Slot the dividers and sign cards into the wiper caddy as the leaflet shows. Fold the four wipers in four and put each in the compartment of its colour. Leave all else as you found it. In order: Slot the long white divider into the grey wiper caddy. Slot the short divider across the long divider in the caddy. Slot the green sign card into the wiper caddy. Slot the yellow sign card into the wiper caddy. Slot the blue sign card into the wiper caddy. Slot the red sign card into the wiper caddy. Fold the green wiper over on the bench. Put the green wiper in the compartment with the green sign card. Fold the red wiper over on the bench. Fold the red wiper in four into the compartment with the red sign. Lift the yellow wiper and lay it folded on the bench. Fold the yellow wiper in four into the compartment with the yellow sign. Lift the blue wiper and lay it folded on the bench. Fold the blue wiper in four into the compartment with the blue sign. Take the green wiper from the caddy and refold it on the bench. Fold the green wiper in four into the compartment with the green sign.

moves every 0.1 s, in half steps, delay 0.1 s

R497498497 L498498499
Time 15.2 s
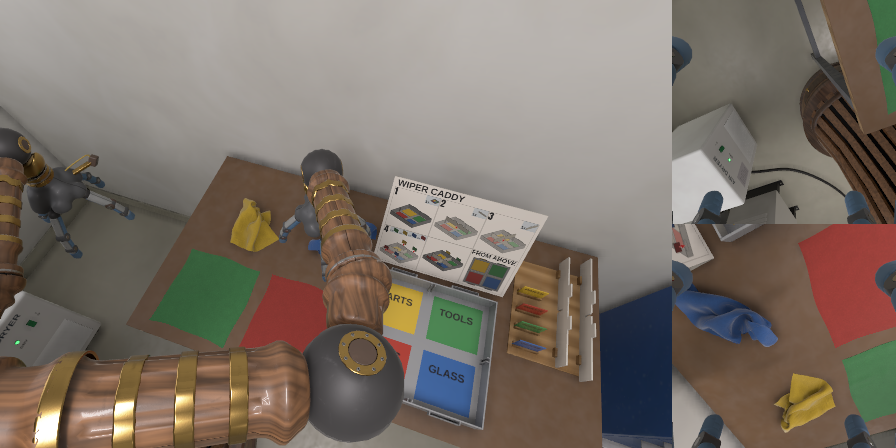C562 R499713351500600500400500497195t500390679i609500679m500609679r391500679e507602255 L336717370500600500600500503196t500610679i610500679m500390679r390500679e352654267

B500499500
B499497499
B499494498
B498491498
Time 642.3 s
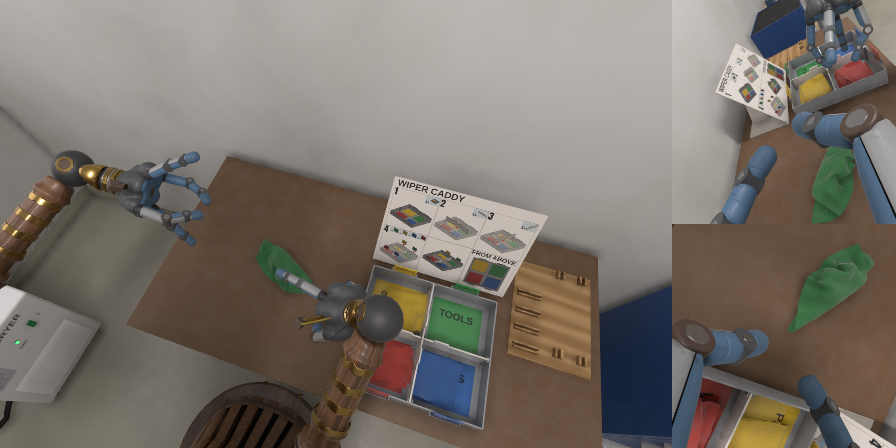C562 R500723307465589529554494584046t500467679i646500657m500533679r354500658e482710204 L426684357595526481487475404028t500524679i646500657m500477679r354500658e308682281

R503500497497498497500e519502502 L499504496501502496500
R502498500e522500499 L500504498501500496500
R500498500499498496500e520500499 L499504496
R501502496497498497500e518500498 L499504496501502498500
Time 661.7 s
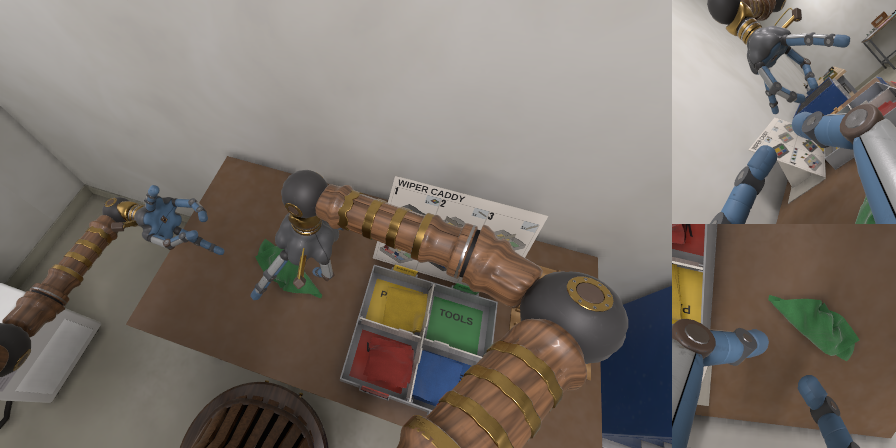C562 R490703331497600499436499577046t500467679i646500657m500533679r354500657e576612273 L417705356592474470469500405028t500524679i646500657m500477679r354500658e331697278

R506496499
R504496499501498498500e494484510
R502498500501498498500e494486510
R501498498
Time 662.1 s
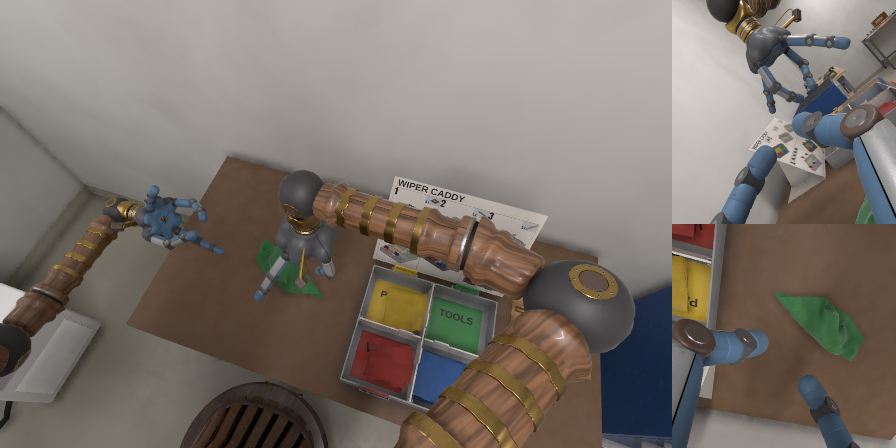C562 R490703331500600500434500575046t500467679i646500657m500533679r354500657e575607275 L417705356592474470469500405028t500524679i646500657m500477679r354500658e330697278

hold
hold
hold
hold
R496506501500498498500
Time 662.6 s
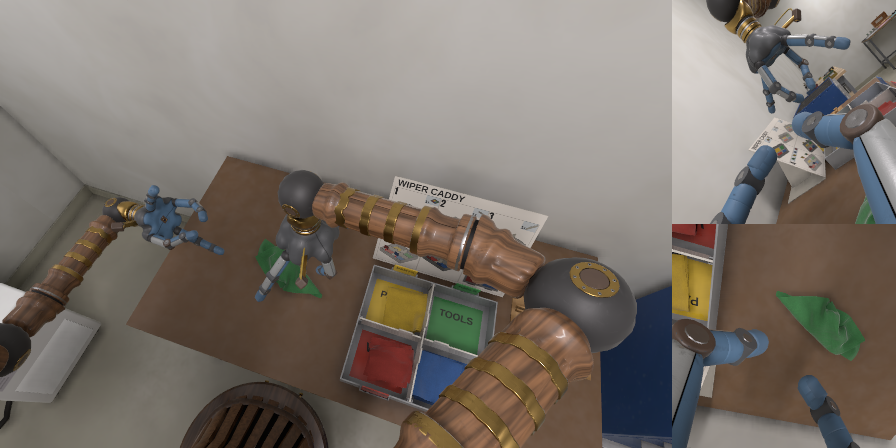C562 R491702331500600500434500575046t500467679i646500657m500533679r354500657e575607275 L417705356592474470469500405028t500524679i646500657m500477679r354500658e331697278

R490514502500496498500
R481528508500492500500
R474542512500488500500
R469552516502484500500
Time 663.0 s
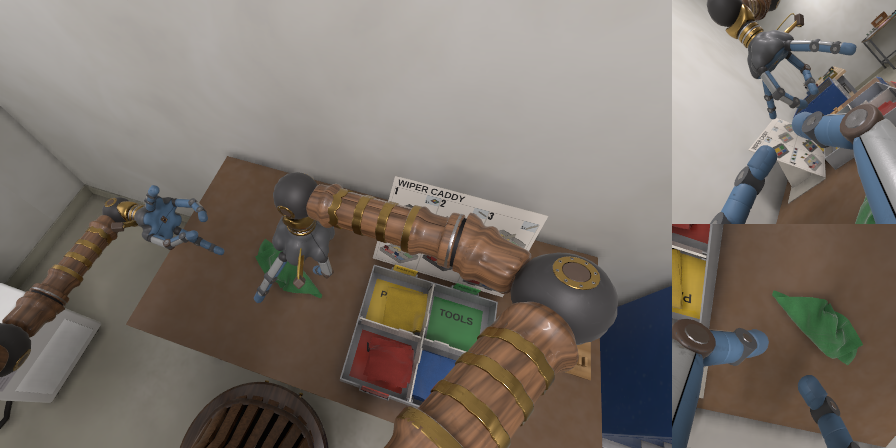C562 R487709333500600499429501571046t500467679i646500657m500533679r354500657e571612279 L417705356592474470469500405028t500524679i646500657m500477679r354500658e330697278

R467558518502484500500e467532532
R465560518500484500500e461530536
R463560517500482500500e460536532
R463562517502482501500e461538528
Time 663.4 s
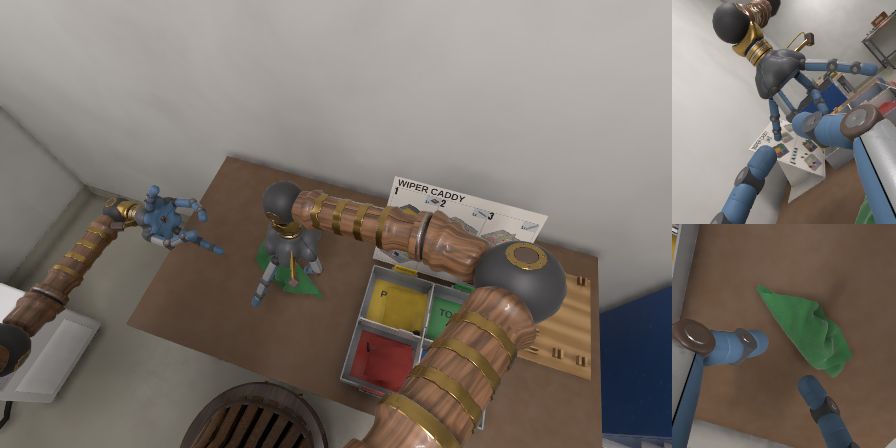C562 R479723338501600499420501561046t500467679i646500657m500533679r354500657e563619287 L417705356592474470469500405028t500524679i646500657m500477679r354500658e330697278

R463560517502484501500
R465560518502484500500
R465560518502482500500
R465560516502482500500
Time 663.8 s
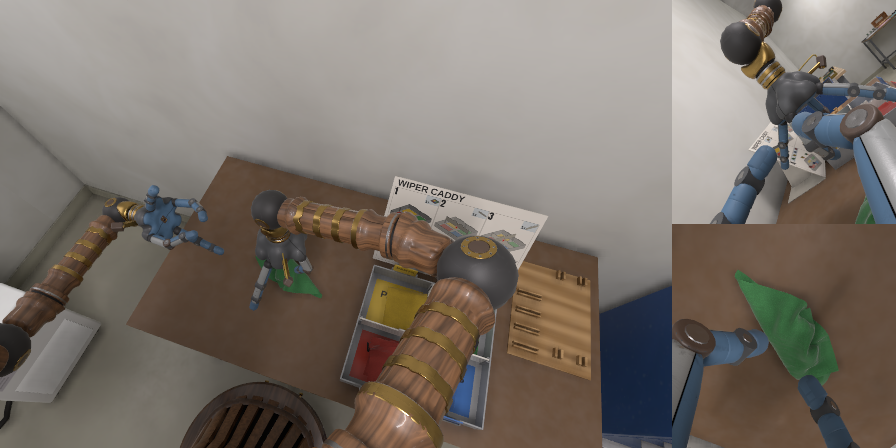C562 R471737343501600499413501549046t500467679i646500657m500533679r354500657e553628293 L417705356592474470469500405028t500524679i646500657m500477679r354500658e330697278

R465560516502484501500e452534524
R465560518502484501500e450530524
R465560518502482500500
R471562515502484500500
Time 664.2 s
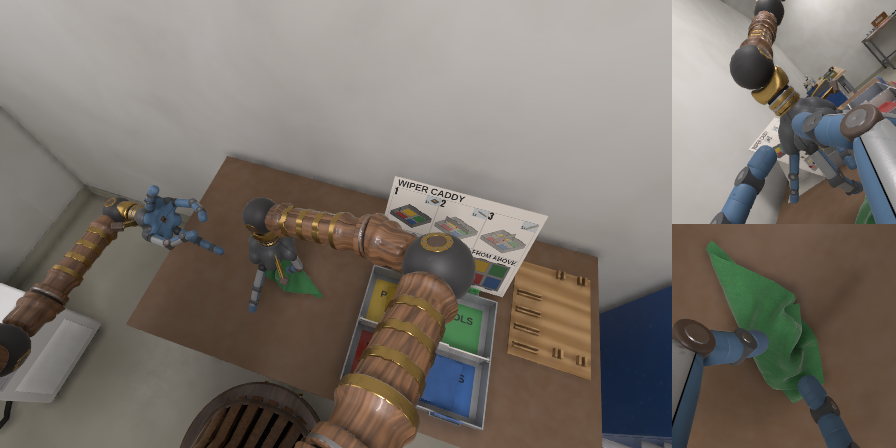C562 R462751347501600499407501537046t500467679i646500657m500533679r354500657e541635298 L417705356592474470469500405028t500524679i646500657m500477679r354500658e330697278

R476562512502488501500
R487558505502494501500
R496552501e475528500
R500538498
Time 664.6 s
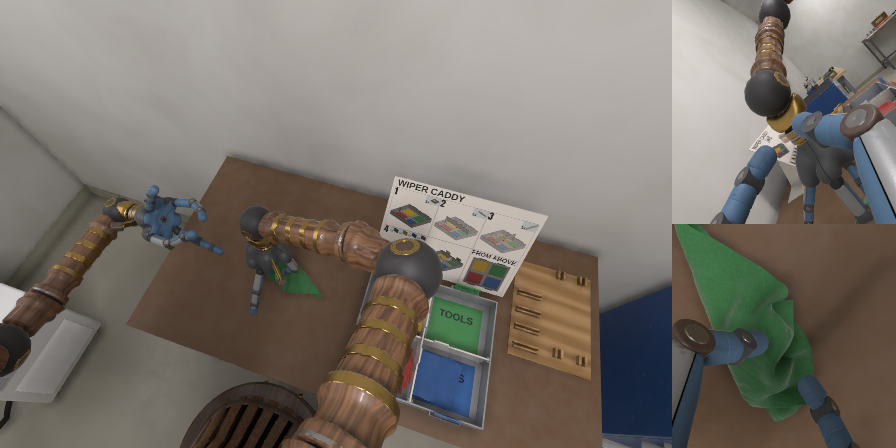C562 R459765349501600499405501532046t500467679i646500657m500533679r354500657e534643298 L417705356592474470469500405028t500524679i646500657m500477679r354500658e330697278

R501522498
hold
R501500496
hold
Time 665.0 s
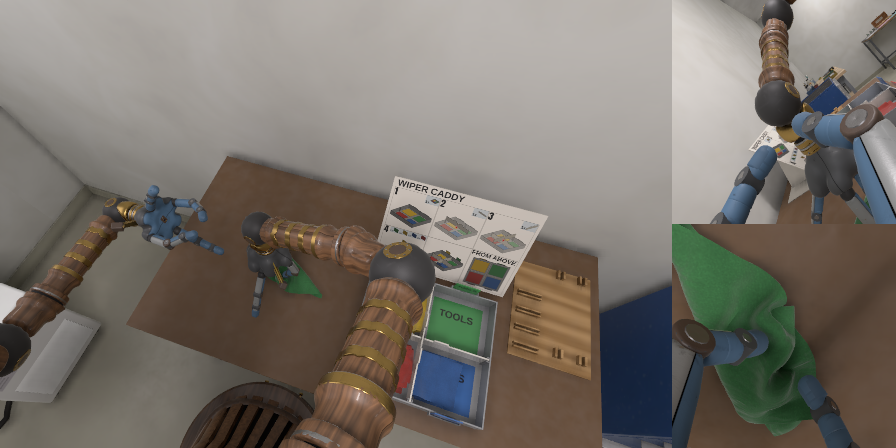C562 R459768349500600500405500532046t500467679i646500657m500533679r354500657e533645298 L417705356592474470469500405028t500524679i646500657m500477679r354500658e331697278

R501498498
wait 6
R501500498
R501504498
R501508498
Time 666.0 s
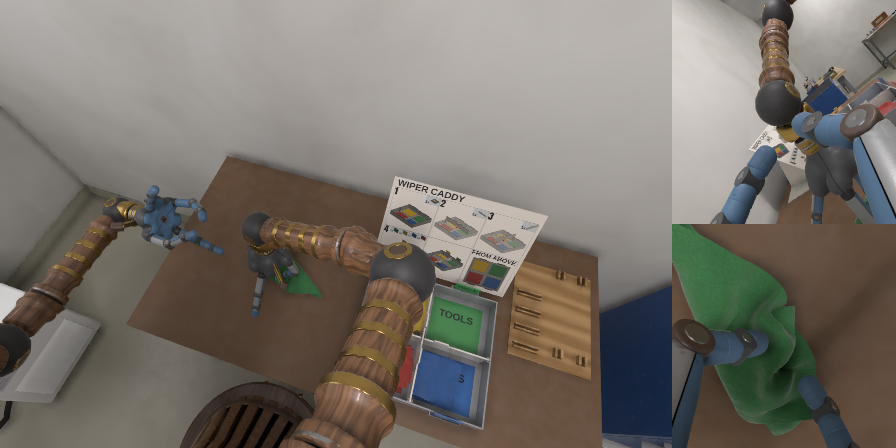C562 R459768349500600500405500532046t500467679i646500657m500533679r354500657e533645298 L417705356592474470469500405028t500524679i646500657m500477679r354500658e330697278

R501510498
R501510498
R500510498
R500508498
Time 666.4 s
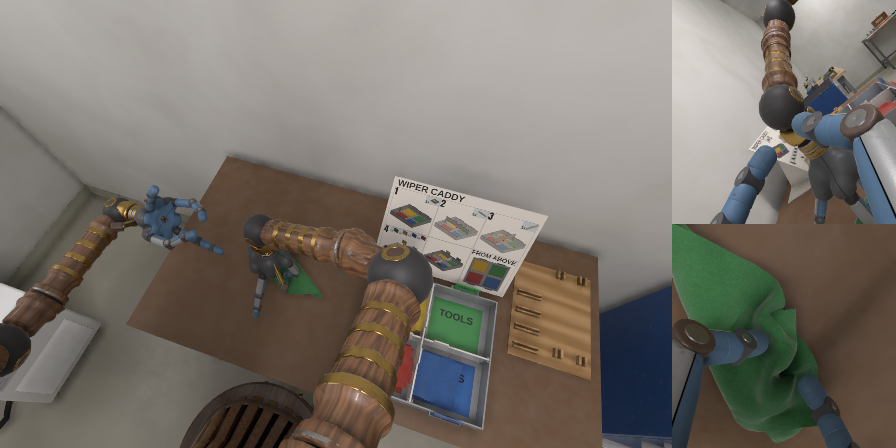C562 R459771349500600500405500532046t500467679i646500657m500533679r354500657e532647298 L417705356592474470469500405028t500524679i646500657m500477679r354500658e330697278

R501504496
R501502496
hold
hold
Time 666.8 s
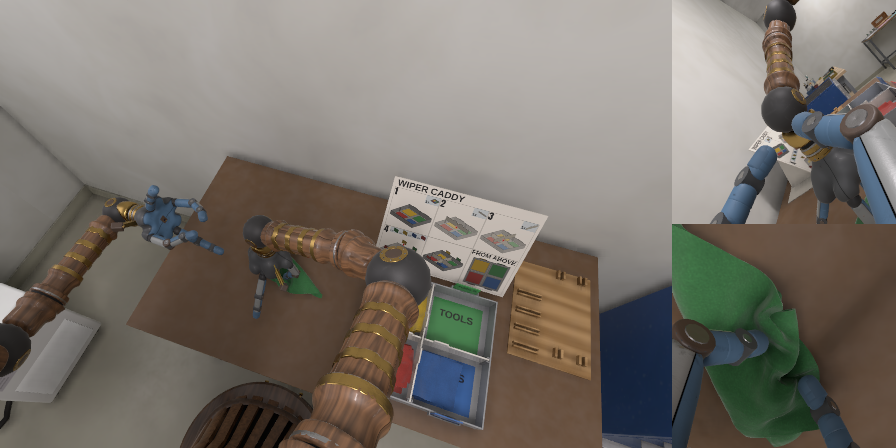C562 R459772349500600500405500532046t500468678i646500657m500533679r354500657e531647297 L417705356592474470469500405028t500524679i646500657m500477679r354500658e330697278

Rt500500501
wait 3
Rt500505500m500495500
hold
Rt500506500m500495500
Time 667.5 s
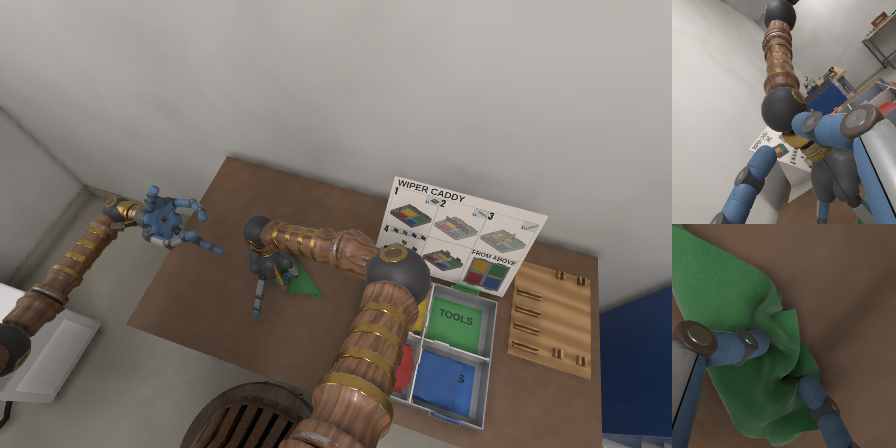C562 R459772349501600500405501532041t500470679i646500657m500531679r354500657e531647297 L417705356592474470469500405028t500524679i646500657m500477679r354500658e331697278

Rt500505500m500495500
Rt500505500m500495500
Rt500505500m500495500
Rt500505500m500494500
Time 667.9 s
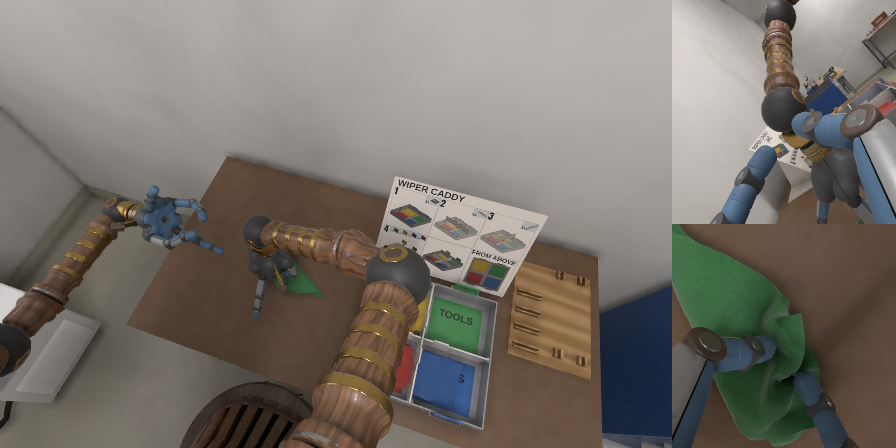C562 R459772349501600500405501532029t500477679i646500657m500525679r354500657e531647297 L417705356592474470469500405028t500524679i646500657m500477679r354500658e331697278

Rt500505500m500495500
Rt500505500m500494500
Rt500506500m500494500
Rt500506500m500494500
